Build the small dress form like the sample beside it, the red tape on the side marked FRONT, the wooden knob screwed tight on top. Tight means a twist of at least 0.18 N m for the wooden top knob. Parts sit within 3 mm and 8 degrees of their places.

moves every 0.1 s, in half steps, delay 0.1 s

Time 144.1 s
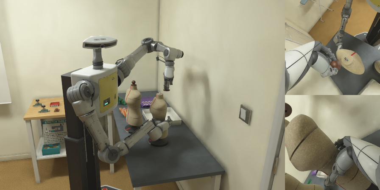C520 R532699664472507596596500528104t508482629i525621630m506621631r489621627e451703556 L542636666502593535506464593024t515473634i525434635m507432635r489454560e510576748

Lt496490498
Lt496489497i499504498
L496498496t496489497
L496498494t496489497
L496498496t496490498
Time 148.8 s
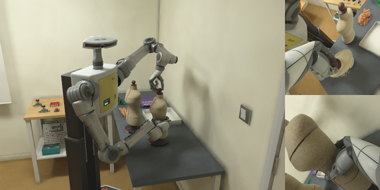C520 R532699665472507596596500528089t510495633i525601635m506601635r489604631e450703556 L530642669538592491590460481022t515471634i525433635m507432635r489454560e514575745

Rt500523503i499481500 L504498506502616500500t496479494
Rt500523503 L506498504502614498500t496479493e498494500
Rt500524503 L506496502500614498500t496479493
Rt500524502i499483500 L508496500500616498500t496479493
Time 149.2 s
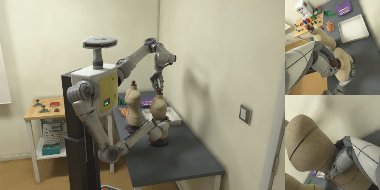C520 R532699665472507596596500528088t510496634i525600635m506600635r489604632e451703556 L531643669519592465547460421022t515471634i525434635m507432635r489454560e514575744

Rt500524502 L508498498502614498500t496479494
Rt500524502 L508496496502614498500t496479494
Rt500523502 L506496494500616500500t496479494
Rt500523502i499482500 L506498492500616500500t496479493
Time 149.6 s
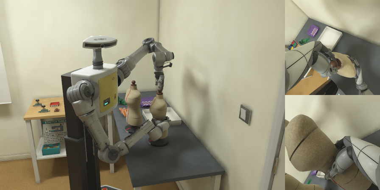C520 R532699665472507596596500528088t510496634i525600635m506600635r489604632e451703556 L531643669488592462474460412022t515471634i525434635m507432635r489454560e512576746

Rt499523502 L504498490500616498500t496479494
Rt499523502 L502496488500614498500t496479494
Rt499523502 L500496488498614498500t495478494
Rt499523502 L498498488498616498500t495479494
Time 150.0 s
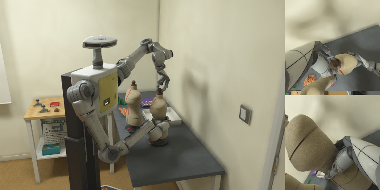C520 R532699665472507596596500528088t510496634i525600635m506600635r489604632e451703556 L532643668464592483418460459022t515472634i525434635m507432635r489454560e508578750

Rt499523502 L494496488498614498500t495478494i499510497
Rt499523502 L492496488500614500500t495478494
Rt499523502 L492496490500604500500t495478493
Rt499523502 L492498492498590500500t495479493i498511496
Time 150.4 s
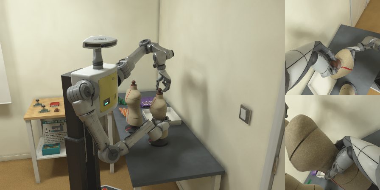C520 R532699665472507596596500528088t510496634i525600635m506600635r489604632e451703556 L531643667463592515414460532022t515472634i526434635m507432635r489454560e505579752

Rt499523502 L494498494498562500500t495478493
Rt499523502 L496496498498528500500t495478493
Rt499523502 L496496498t495478494
Rt499523502 Lt495478494
